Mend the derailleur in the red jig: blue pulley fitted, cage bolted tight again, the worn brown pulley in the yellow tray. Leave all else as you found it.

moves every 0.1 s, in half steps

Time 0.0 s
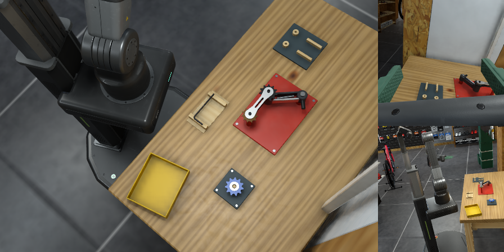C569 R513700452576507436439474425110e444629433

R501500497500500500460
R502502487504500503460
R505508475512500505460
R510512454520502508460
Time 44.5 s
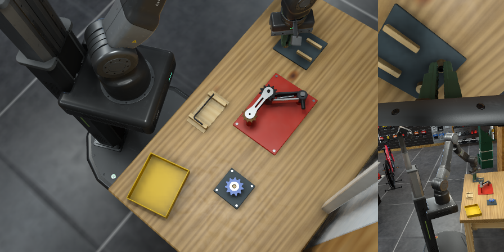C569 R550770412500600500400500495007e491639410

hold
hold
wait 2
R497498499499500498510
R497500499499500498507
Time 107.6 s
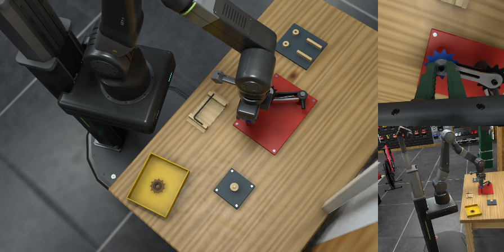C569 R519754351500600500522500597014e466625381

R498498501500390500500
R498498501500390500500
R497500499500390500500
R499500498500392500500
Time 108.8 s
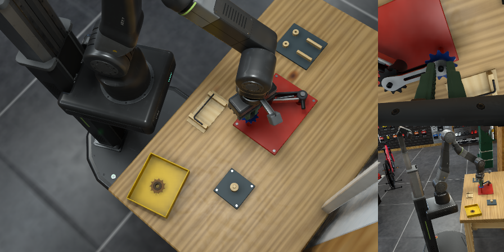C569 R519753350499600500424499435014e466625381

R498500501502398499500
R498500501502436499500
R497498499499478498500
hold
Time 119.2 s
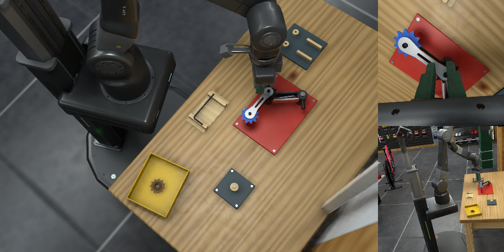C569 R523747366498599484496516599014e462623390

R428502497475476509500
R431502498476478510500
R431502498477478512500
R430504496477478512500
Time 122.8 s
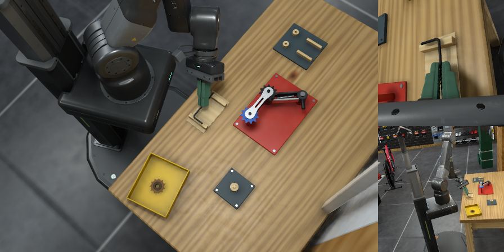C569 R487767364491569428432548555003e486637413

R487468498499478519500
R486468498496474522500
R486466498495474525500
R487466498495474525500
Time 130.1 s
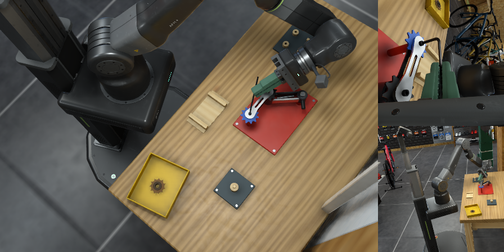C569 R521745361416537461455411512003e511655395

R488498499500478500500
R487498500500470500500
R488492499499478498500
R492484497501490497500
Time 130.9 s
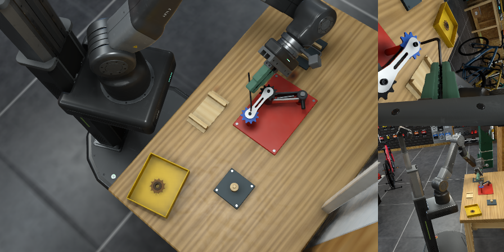C569 R519741362433542439451413495003e500645402

R506494520503466494500
R507496521503466494500
R508500523503464496500
R509500522499464498500
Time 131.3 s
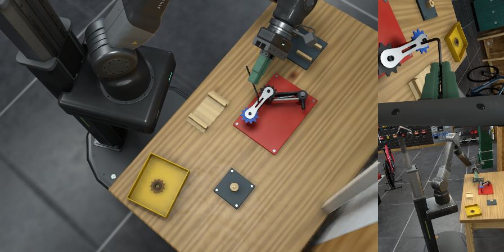C569 R521740367452546425451415479003e493641409

R509500522496466500500
R510500519495466503500
R510502519493468504500
R509502518492472502500
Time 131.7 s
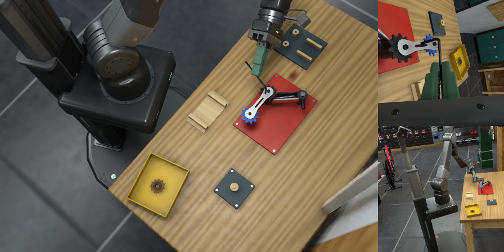C569 R523740372473542413459413471003e490640415

R506508512494480501500
R503514505496488502500
R501510502
hold
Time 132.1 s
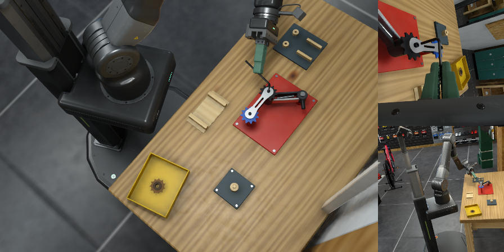C569 R525743374482538410464412470003e491641418

hold
hold
hold
R497502499499498498500
R497506499
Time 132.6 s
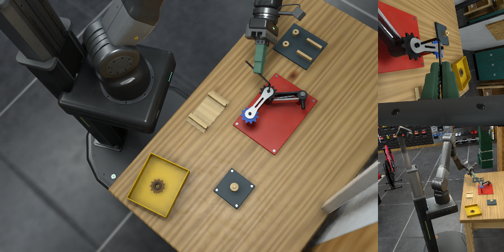C569 R525743374483538409463412470003e491642419

R497506499
R497504499502500499500
R497504499
R497504499
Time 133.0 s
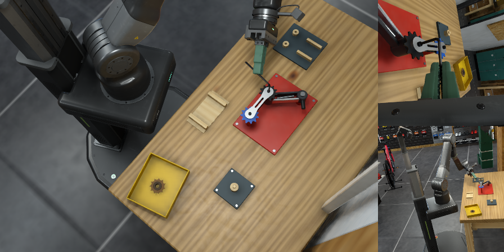C569 R525744375483539410463412469003e491642419

R497504499
R499504498
hold
R499502498
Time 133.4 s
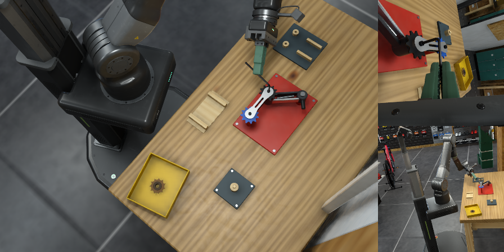C569 R525745375483539410463412470003e492643419

hold
hold
R500500500500510500500
R506500503500522500500
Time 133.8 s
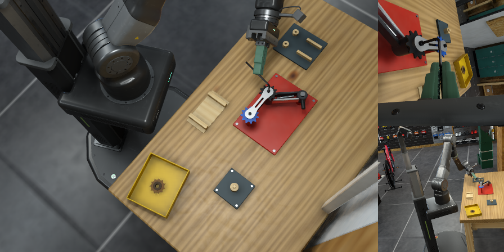C569 R525745375478538410461412472003e493643419

R510500506501532502500
R512500505500536500500
R513500504500536500500
R513500504500534500500
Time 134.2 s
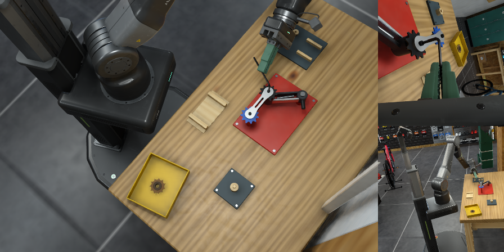C569 R528745377453538420456412484003e500649417

R514500502499534498500
R516500501499534498500
R516500501501536497500
R515500499501532497500
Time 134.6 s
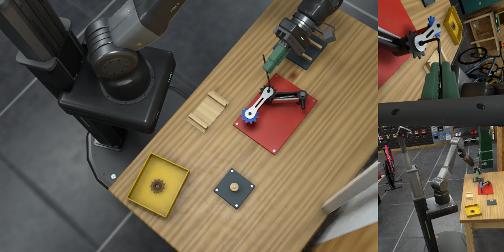C569 R531745377433538436453412497003e508655413

R511500499499518498500
R505500497
hold
hold
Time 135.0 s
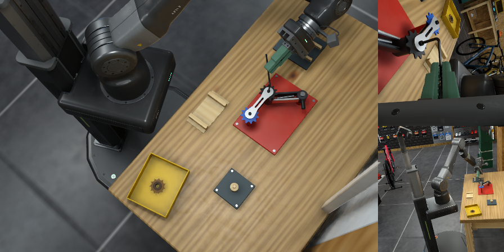C569 R531745377430538440453412499003e510656411

R499500498500494500500
R494498497500490500500
R489498497500478500500
R487498496500470500500
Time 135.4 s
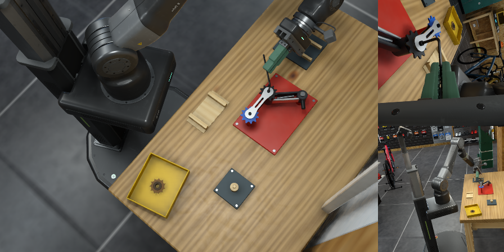C569 R530745377437537432454411494003e508655413

R488492495502478499500
R493488495504490498500
R493488495505488497500
R491492496509480495500
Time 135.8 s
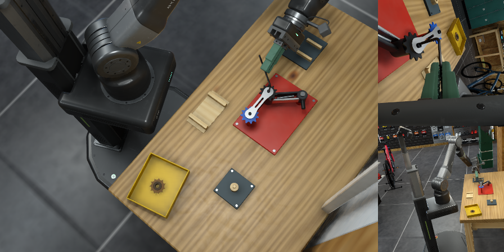C569 R529743376447541426454413485003e503650414

R486492494511474494500
R484494490512470494500
R485494490512466494500
R485496490509464495500
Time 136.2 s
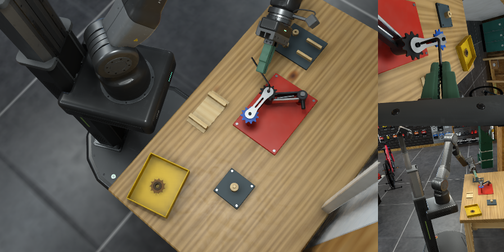C569 R526742375467549419456417467003e493641414

R485496490507464496500
R487496489504466495500
R489498488502466495500
R489498488498464496500
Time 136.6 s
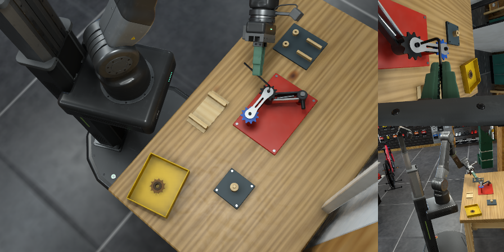C569 R524742372491551415464418455003e483635413

R490498489496464497500
R491500491495464498500
R493500490492464497500
R493500490490466498500
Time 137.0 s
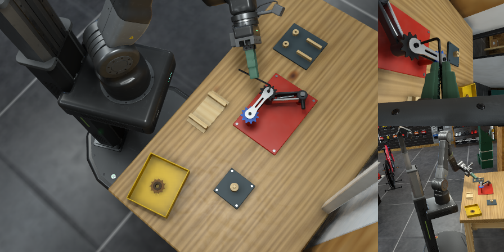C569 R522742370516547413476416451003e478632412

R493500490487468498500
R494500492486472498500
R495504494488480499500
R497504495493486499500
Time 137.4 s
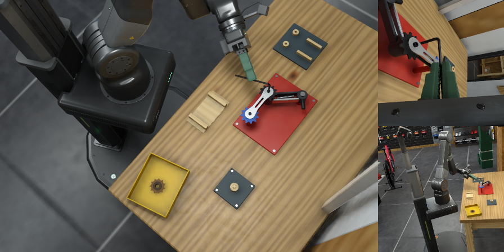C569 R521742369532538413484412455003e479633412

hold
hold
R498500501
hold
hold
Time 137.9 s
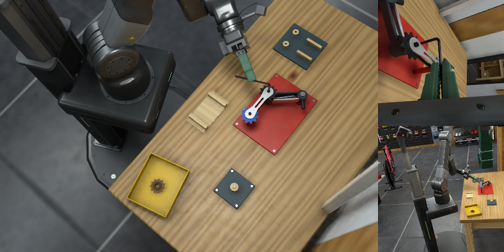C569 R521743369534538414485412455003e480633412

R499502498
R498506501499498498500
R498506501
R497506499
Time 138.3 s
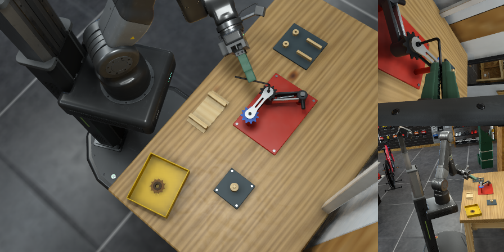C569 R521744369535537414485412456003e481634413

R499504498
R499504498
R499504498
R497504499
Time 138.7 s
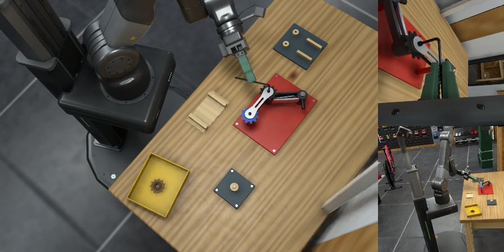C569 R521745369535537414485412456003e482635413

hold
R499504498
hold
hold
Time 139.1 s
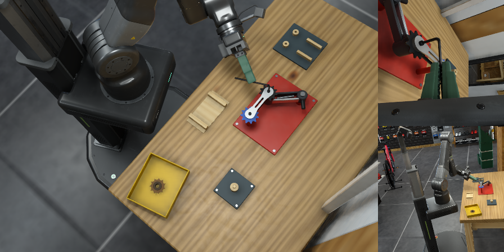C569 R521745369535537414485412456003e483635414

R501500502499510503500
R504500507499522503500
R506500512500530500500
R507500514502534499500
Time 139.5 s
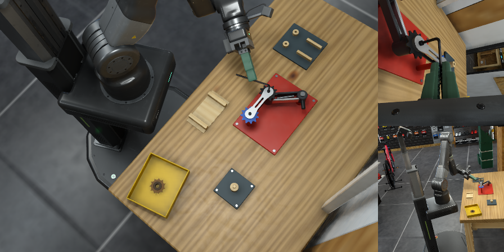C569 R522745371522537410479411459003e484637417

R509500513502534499500
R512500514502534499500
R514500513499534498500
R514500513499534498500
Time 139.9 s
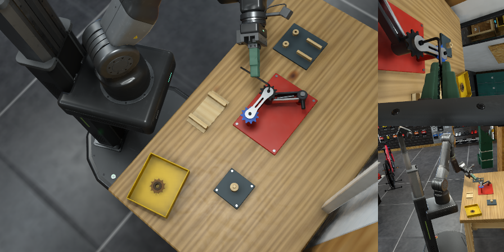C569 R523745373496537407470411466003e489641420

R515500512501532497500
R517500511501532497500
R519500510501532497500
R519500510501530497500
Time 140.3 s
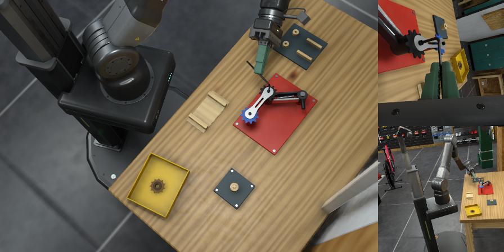C569 R526745375471537412462411476003e496646419

R515500508501518497500
hold
hold
R502500499499494498500
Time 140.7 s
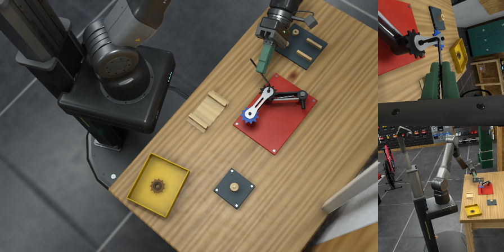C569 R526745376463537415460411479003e499648419

R495498496500490500500
R490498494500478500500
R489498492500470500500
R490490494502480499500
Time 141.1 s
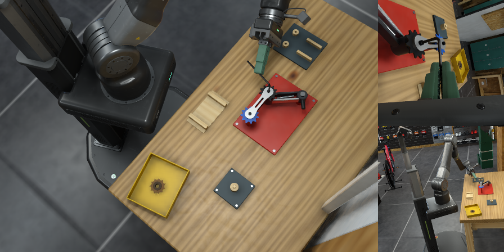C569 R525745375476536410464411474003e495645420

R495484496502496495500
R496478497500506487500
R492478497501508479500
R478484493499510471500
